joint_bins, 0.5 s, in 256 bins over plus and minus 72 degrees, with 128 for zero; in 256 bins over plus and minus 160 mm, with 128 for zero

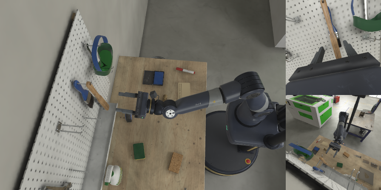R joints -18 35 67 -139 27 -40, 762 161 1400, 99 1 16, 1 -100 0, 64. Torso joints 591. Camera 556 498 2298, 11 -39 -91, -99 -13 -7

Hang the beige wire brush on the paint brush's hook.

128 125 130 134 126 122 149 128
